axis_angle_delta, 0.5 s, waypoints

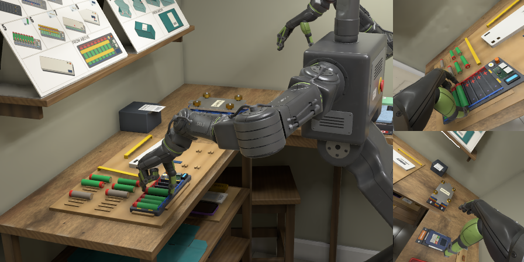R 266 -380 267, 0 0 -100, 100 0 0, 96, tips 15 -12 123, 21 106 124, 4 106 125, -13 107 122, -28 104 102. L 411 370 41, 0 0 -100, -100 -10 0, 41, tips 16 -9 124, 15 -84 125, 7 -45 63, -10 -43 56, -22 -41 51. Base. Camera -307 1585 721, 41 -84 -35, -90 -43 -3

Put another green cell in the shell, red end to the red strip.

right position: 0.0 0.0 0.0
left position: 0.0 0.0 0.0; rotation: -0.20 0.98 -0.03 0.1; gripper: 4.8; thumb: -0.1 0.5 0.0; index: 0.0 -0.4 0.0; middle: 0.0 0.0 0.0; ring: 0.0 0.0 0.0; little: 0.0 0.0 0.0
